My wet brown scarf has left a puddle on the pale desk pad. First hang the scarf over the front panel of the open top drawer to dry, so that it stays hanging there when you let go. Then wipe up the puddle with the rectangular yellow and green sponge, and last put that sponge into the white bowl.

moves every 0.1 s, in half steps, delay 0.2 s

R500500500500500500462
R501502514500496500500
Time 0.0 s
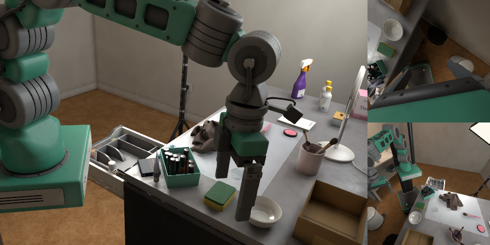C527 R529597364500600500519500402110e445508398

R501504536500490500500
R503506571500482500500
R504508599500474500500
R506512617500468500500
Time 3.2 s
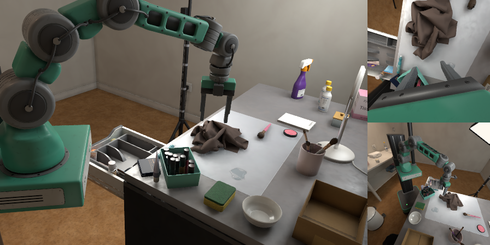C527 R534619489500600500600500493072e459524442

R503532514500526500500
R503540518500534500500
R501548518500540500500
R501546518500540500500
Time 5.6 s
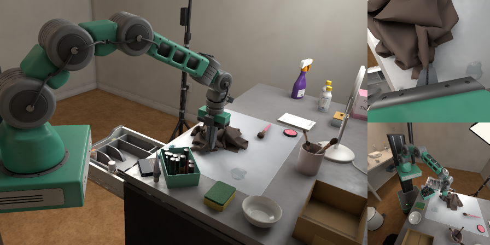C527 R535652497500600500583500444003e467541450

hold
R500478500502500498500
R500452500
R502418502503500495500
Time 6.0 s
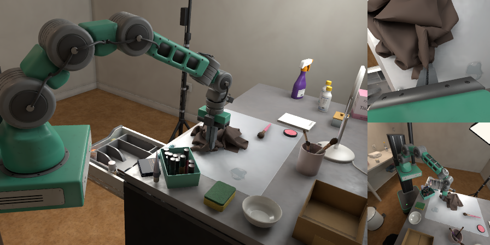C527 R535651497500600500583500444003e467540450

R502398502505500495500
R502384502505500493500
R502380500505500493500
R500382502505500493500
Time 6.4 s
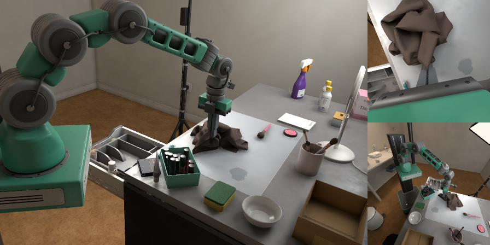C527 R535636497504600503583498444003e463533447

R500382500505500495500
R502380500503500495500
R502382502503498495500
R502384502503498493500
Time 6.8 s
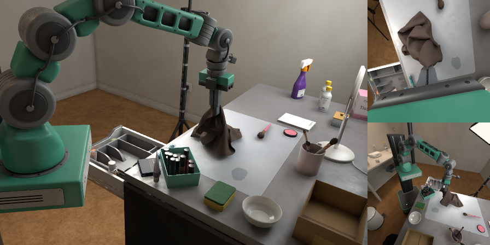C527 R536610497509599506583496444003e455520441

R502382502505500493500
R498382502505500493500
R495384507505500495500
R486384515505500495500
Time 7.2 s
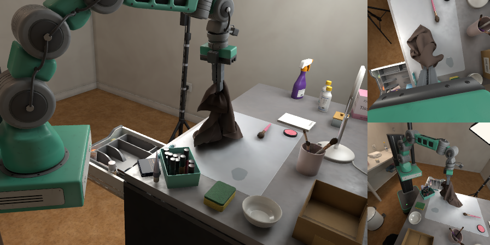C527 R536587497514599509583494444003e450513438

R474390523507500495500
R456402535509500494500
R439414546509500494500
R427424554509500496500
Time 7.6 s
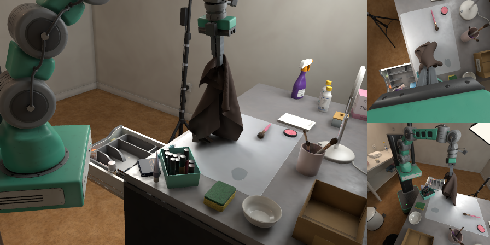C527 R533568501517598513583493444003e447510437

R427434556507498497500
R438446548507498497500
R452462537506500499500
R473480521
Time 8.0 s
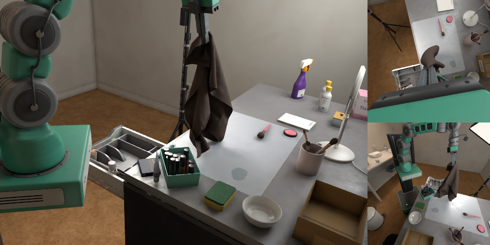C527 R518553512521596519583493444003e437505436

R491494508
hold
hold
hold
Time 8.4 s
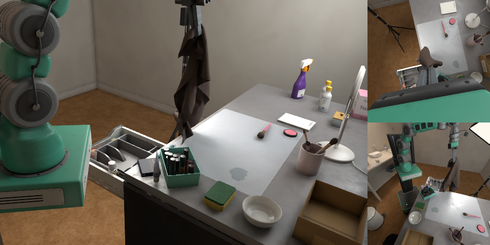C527 R514550514520596521582495444003e436504436

hold
hold
hold
hold
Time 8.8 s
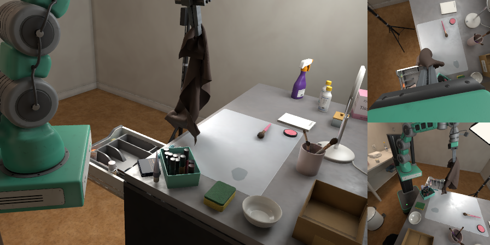C527 R514550514520596521582495444003e436504436

hold
hold
hold
hold
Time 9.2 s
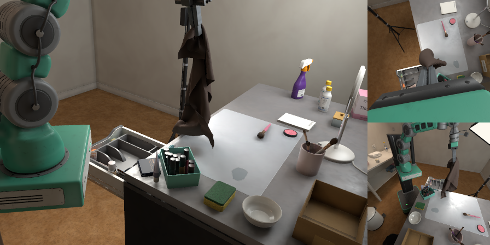C527 R514550514520596521582495444003e436504436

hold
hold
hold
hold
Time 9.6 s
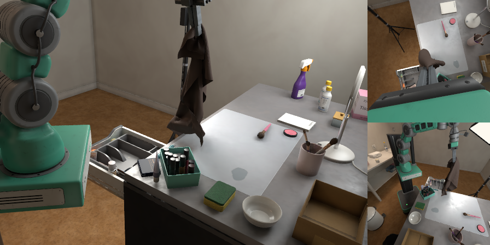C527 R514550514520596521582495444003e436504436

hold
hold
hold
hold
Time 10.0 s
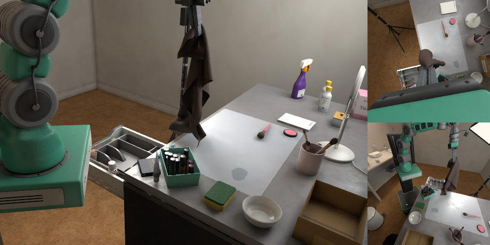C527 R514550514520596521582495444003e436504436

hold
hold
hold
hold
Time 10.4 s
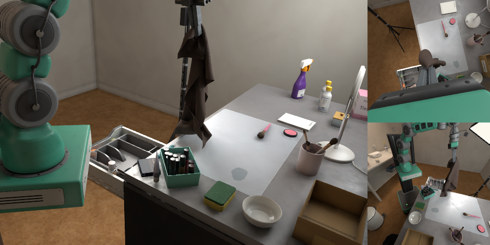C527 R514550514520596521582495444003e436504436

hold
hold
hold
hold
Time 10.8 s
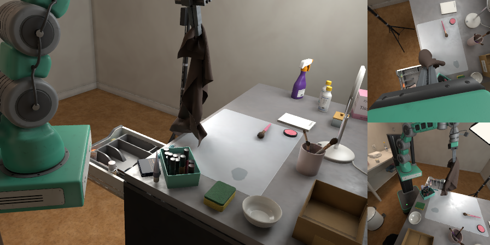C527 R514550514520596521582495444003e436504436

hold
hold
hold
hold
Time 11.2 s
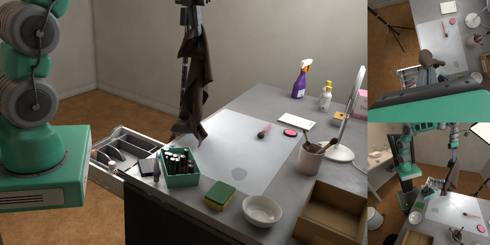C527 R514550514520596521582495444003e436504436

hold
hold
hold
hold
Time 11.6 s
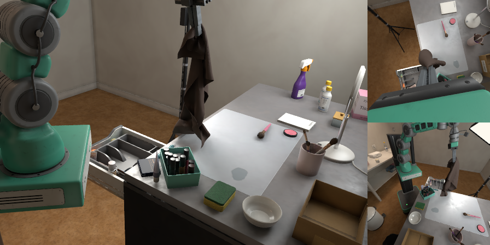C527 R514550514520596521582495444003e436504436

hold
hold
hold
hold
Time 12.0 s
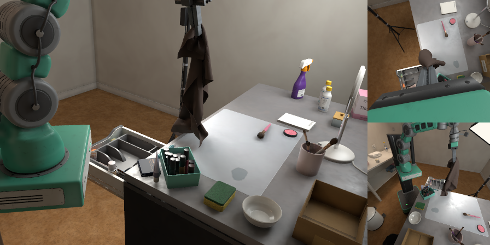C527 R514550514520596521582495444003e436504436

hold
hold
hold
hold
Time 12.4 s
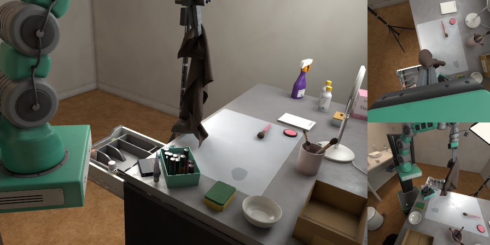C527 R514550514520596521582495444003e436504436

hold
hold
hold
hold
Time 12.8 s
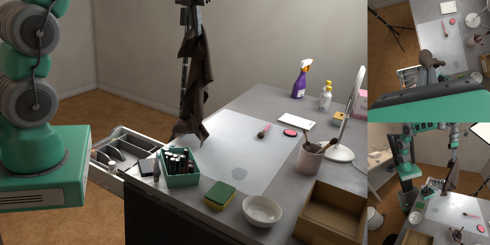C527 R514550514520596521582495444003e436504436

hold
hold
hold
hold
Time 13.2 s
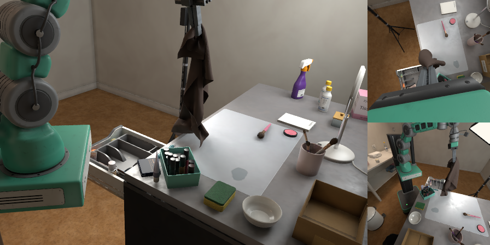C527 R514550514520596521582495444003e436504436

hold
hold
hold
R496500501
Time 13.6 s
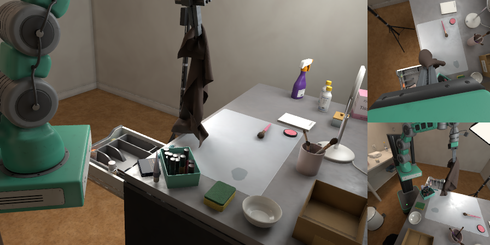C527 R514550514520596521582495444003e436504436

R475500509
R448502516502498502500
R411506527505498503500
R388506533505498505500
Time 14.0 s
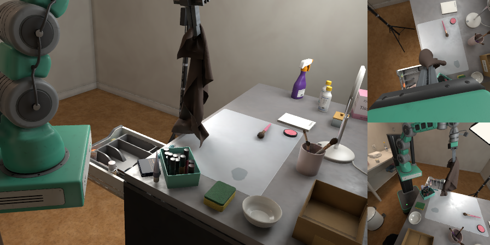C527 R510551516520596521583495444003e434503435

R373508540505500507500
R372508542503500507500
R371510540503500507500
R371508540503498507500
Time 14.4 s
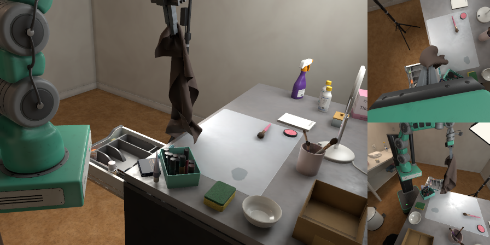C527 R487552523517596524583500444003e424500430

R371510540504498509500
R371508540504498509500
R371510540502498510500
R369508541502498510500
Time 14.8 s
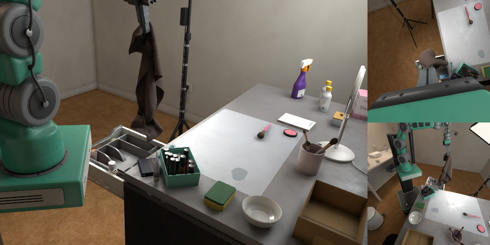C527 R466554530513596526583504445003e420499428

R371510540500498510500
R369510541502498510500
R371510540502498510500
R371508538502498510500
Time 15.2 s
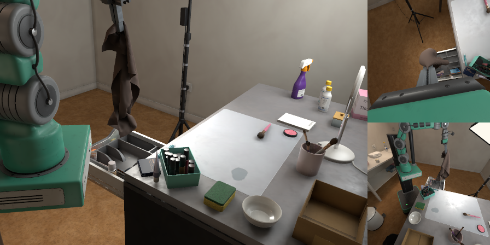C527 R438556538507596527583509446003e415499429

R371510540500498510500
R373514540500498510500
R381532536498498509500
R396554530497498507500
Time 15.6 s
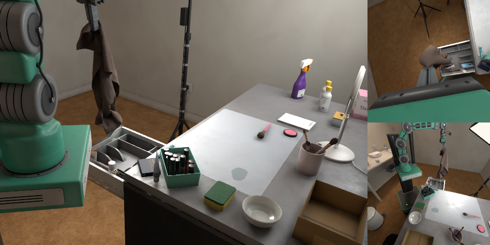C527 R413558546501596527583514446003e412501435

R434588518493500505500
R472616505488500502500
R499634496484500501500
R505634493486500501500
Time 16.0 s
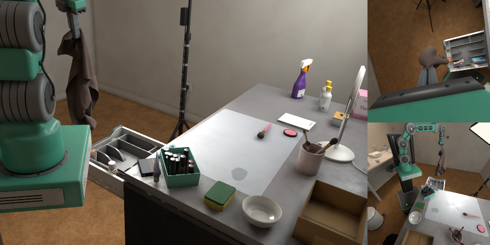C527 R399573549499598522583513446003e409504442

R507636493486500501500
R509632492486500499500
R509636492486500499500
R510632490486500499500
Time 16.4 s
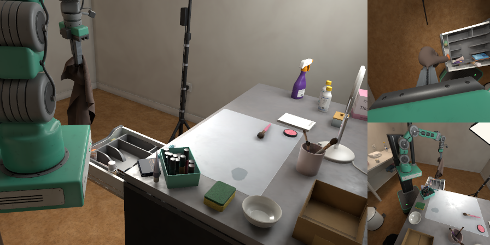C527 R400599548499599512583507445003e409509450

R519626482487500498500
R536614473487500498500
R557588459
R576558447496500501500
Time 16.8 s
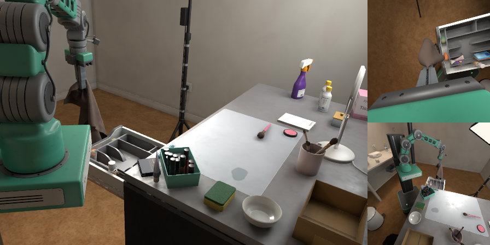C527 R403624545500600502583501444003e409517459

R587538441
R589532441
R585538441500500498500
R583542444
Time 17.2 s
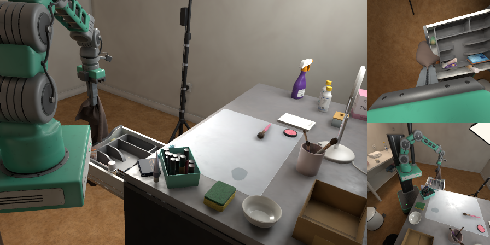C527 R417633536499600500583501444003e413516457

R578550447
R572554452
R567560453
R561566458
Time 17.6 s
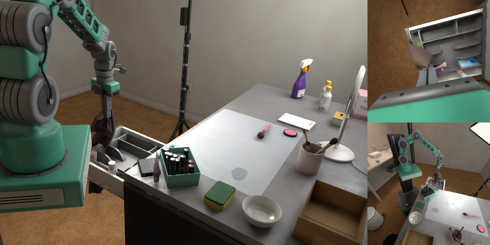C527 R432642525500600500583500444003e419515453

R553568466
R540568472
R530570478
R527570483
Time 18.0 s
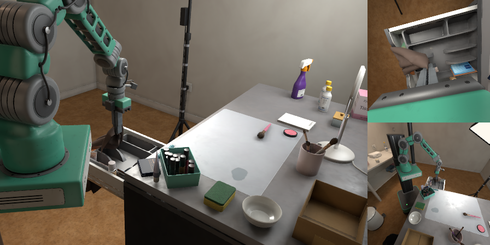C527 R444654518500600500583500444003e425519455

R522560486
R516544489
R507524495
hold
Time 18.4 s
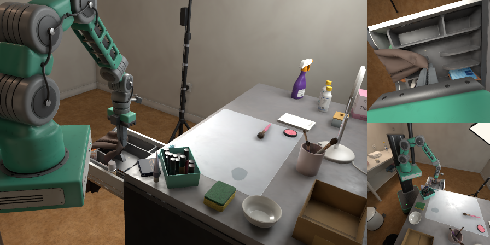C527 R448667514500600500583500444003e429525460

R500500500
hold
hold
R500500500
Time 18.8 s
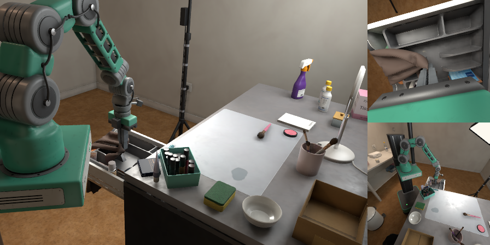C527 R449669514500600500583500444003e430527460

hold
hold
hold
R500500500500500500540
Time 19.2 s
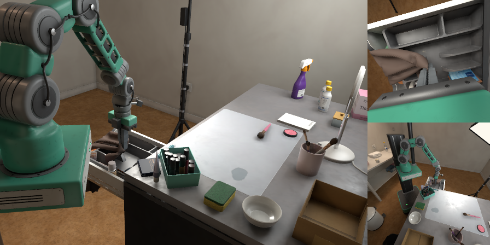C527 R449669514500600500583500444003e430527460

R500500500500500500540
R500500500500500500540
R500500500500500500540
R500500500500500500540
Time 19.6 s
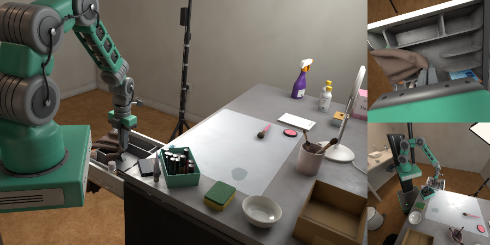C527 R449669514500600500583500444003e430527461

R500500500500500500540
R500500500500500500536
hold
hold
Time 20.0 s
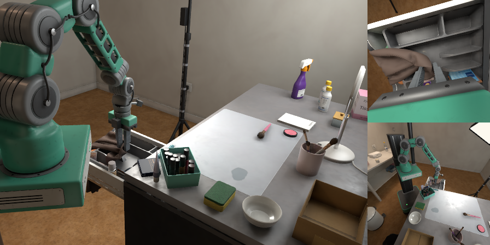C527 R449669514500600500583500444037e430527461

hold
hold
hold
R500496500
